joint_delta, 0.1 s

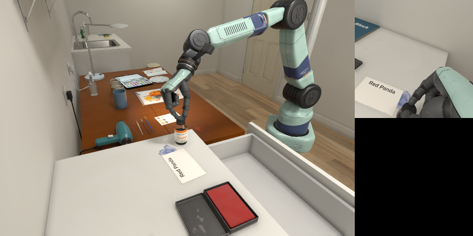R joints 51 29 6 73 31 44 -14, 554 -400 1055, 28 32 -91, 77 -64 1, 3, tips 18 33 124, 16 59 125, 7 44 67, -10 42 59, -22 40 53. Camera 1079 -193 1357, -81 -33 -49, -38 93 -1

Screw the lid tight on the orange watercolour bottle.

R498497497493496508506497t497505499i501498499m500500501r500499501l500500500
